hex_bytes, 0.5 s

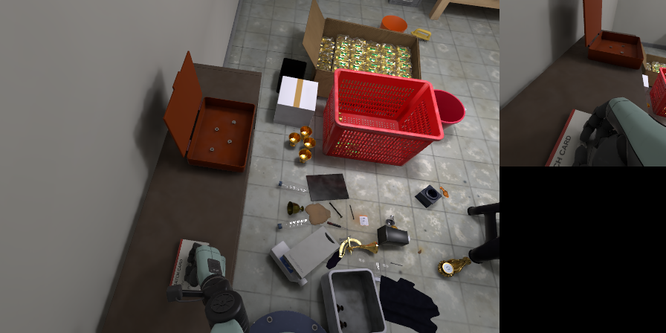R -109 791 147, -52 85 7, 12 0 99, 1, tips 18 34 106, 19 56 108, 6 44 69, -10 40 61, -21 39 56. Camera 807, 5 87 49, 100 -6 0

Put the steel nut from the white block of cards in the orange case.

8E17FE68D800800800FED8037E98077F78138018008017EE80180C7FC7FA8077F0
